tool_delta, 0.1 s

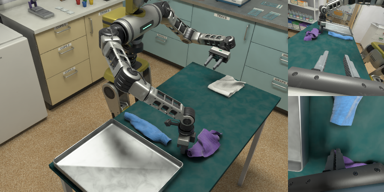R 185 990 867, 1 100 0, 28 -1 96, 3. L 372 829 1334, -62 31 -72, -76 0 65, 44. Base. Camera 1003, 0 62 79, 100 -1 0

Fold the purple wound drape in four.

R501500503500501500501 L500500500 B500500500
